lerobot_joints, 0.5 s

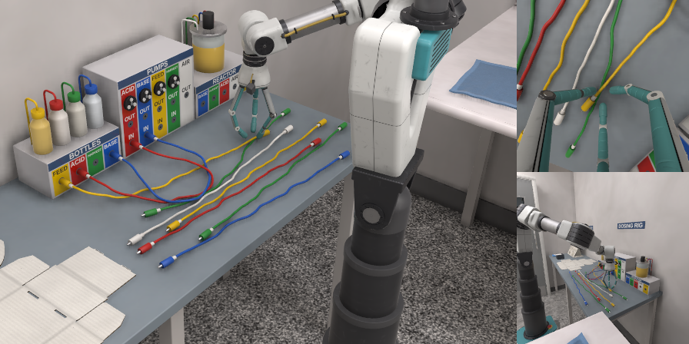R joints 53 68 -78 106 70 -72 48, 482 -415 802, 0 0 -100, 99 -15 0, 28, tips 0 -20 199, 18 10 199, -18 11 200. Torso joints 428. Base. Camera -275 1092 1795, 37 -75 -55, -89 -46 3
{"j1.pos": 52.6, "j2.pos": 68.4, "j3.pos": -77.9, "j4.pos": 106.0, "j5.pos": 69.9, "j6.pos": -71.8, "j7.pos": 48.0, "grip.pos": 16, "thumb_x.pos": 0.0, "thumb_y.pos": -20.1, "thumb_z.pos": 199.2, "index_x.pos": 18.1, "index_y.pos": 10.0, "index_z.pos": 199.4, "middle_x.pos": -17.6, "middle_y.pos": 10.7, "middle_z.pos": 199.9, "t1.pos": 428.4, "forward.pos": 0.0, "left.pos": 0.0, "turn_left.pos": 0.0}

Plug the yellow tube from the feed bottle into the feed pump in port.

{"j1.pos": 51.8, "j2.pos": 68.2, "j3.pos": -78.2, "j4.pos": 104.9, "j5.pos": 69.5, "j6.pos": -70.6, "j7.pos": 46.8, "grip.pos": 7, "thumb_x.pos": 0.0, "thumb_y.pos": -12.6, "thumb_z.pos": 199.2, "index_x.pos": 10.8, "index_y.pos": 6.3, "index_z.pos": 199.4, "middle_x.pos": -8.4, "middle_y.pos": 5.2, "middle_z.pos": 199.3, "t1.pos": 428.4, "forward.pos": 0.0, "left.pos": 0.1, "turn_left.pos": 0.0}
